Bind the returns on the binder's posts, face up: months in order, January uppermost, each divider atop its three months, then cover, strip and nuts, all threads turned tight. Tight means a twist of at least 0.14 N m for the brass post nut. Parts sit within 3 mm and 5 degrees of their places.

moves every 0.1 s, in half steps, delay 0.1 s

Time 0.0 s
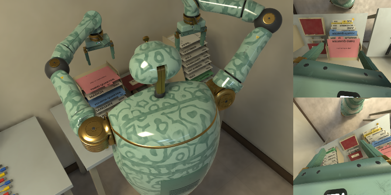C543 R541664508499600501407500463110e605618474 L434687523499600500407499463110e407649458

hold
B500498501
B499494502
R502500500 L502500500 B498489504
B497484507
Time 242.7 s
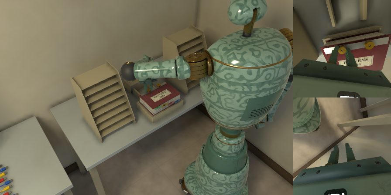C543 R662862566482585550470447579022e693749559 L488781569500600500598500519024e471693507

L500498500500606498500
L500498500500606498500
L500498500500606500500
L500498500502606500500
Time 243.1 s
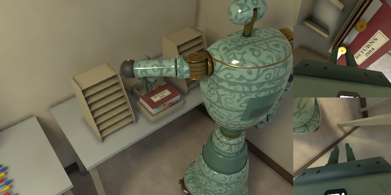C543 R662862566482585550470447579022e692749558 L488781569500600500578500437024e471691509

L500498500502606498500
L500498500500606500500
L500498500500604500500
L500498500500588500500
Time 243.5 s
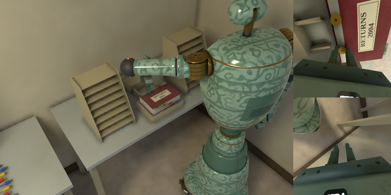C543 R662862566482585550470447579022e692749558 L488781569500600500512500401024e471689510

L500498500500572500500
L500498500500566500500e499486506
L500498500500564500500
L500498500500562500500
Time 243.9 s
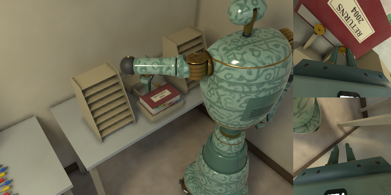C543 R662862566482585550470447579022e692749558 L488781569500600500460500409023e471687511

L500498498500562500500
L500498498500562500500
L500498498500560500500
L500498498500548500500
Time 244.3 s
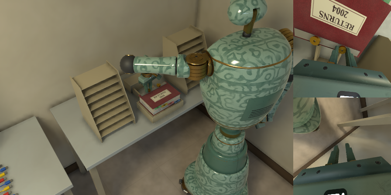C543 R662862566482585550470447579022e693749559 L488781569500600500424500435022e471686512

L500500500500484500500
hold
hold
hold
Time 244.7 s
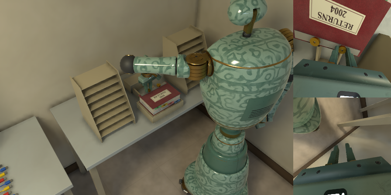C543 R662862566482585550470447579022e693749559 L488781569500600500425500434022e471686512

hold
L500500498500498500518
hold
hold
hold
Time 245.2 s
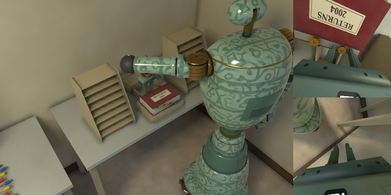C543 R662862566482585550470447579022e693749559 L487781569500600500426500433040e471686512

L502492500
L500476500
L501454496
L502426481
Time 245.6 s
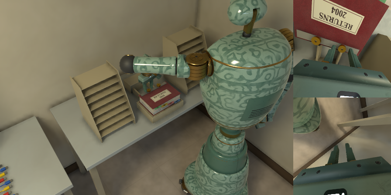C543 R662862566482585550470447579022e693749559 L487778569500600500426500433040e470685511

L507412462
L510418435
L511434418
L511448420
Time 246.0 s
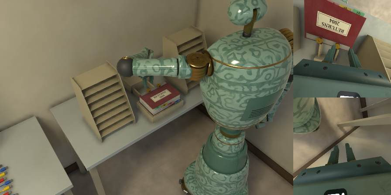C543 R662862566482585550470447579022e693749559 L489761559500600501426500433040e469680498

L510460437
L508474458
L505486475
L502494489
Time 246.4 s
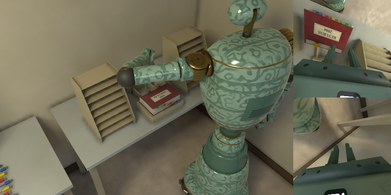C543 R662862566482585550470447579022e693749559 L491754548500600501426501433040e470681482

hold
hold
hold
hold
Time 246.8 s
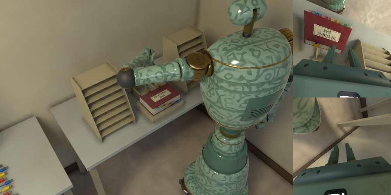C543 R662862566482585550470447579022e693749559 L491754547500600500426500433040e470681480

hold
L500500498
hold
hold
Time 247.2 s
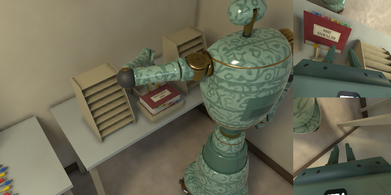C543 R662862566482585550470447579022e693749559 L491754547500600500426500433040e470681480

hold
hold
hold
hold
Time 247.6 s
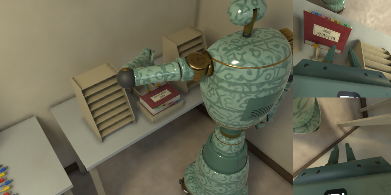C543 R662862566482585550470447579022e693749559 L491754547500600500426500433040e470681480

done
